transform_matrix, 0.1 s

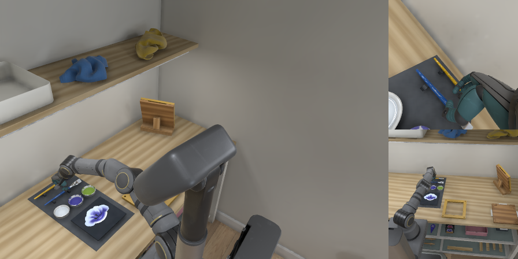R 699 -45 41, -7 -4 -100, 100 2 -7, 10, tips 14 24 90, 15 55 91, 5 37 62. Base. Camera -180 433 1049, 38 -72 -58, -84 -53 10
matrix: -0.020 0.997 -0.068 0.699 0.999 0.017 -0.037 -0.045 -0.035 -0.069 -0.997 0.041; gripper: 0.010; thumb: 0.014 0.024 0.090; index: 0.015 0.055 0.091; middle: 0.005 0.037 0.062
base: 0.000 0.000 0.000

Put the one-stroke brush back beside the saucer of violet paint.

matrix: -0.007 0.996 0.090 0.695 1.000 0.008 -0.012 -0.045 -0.013 0.090 -0.996 0.061
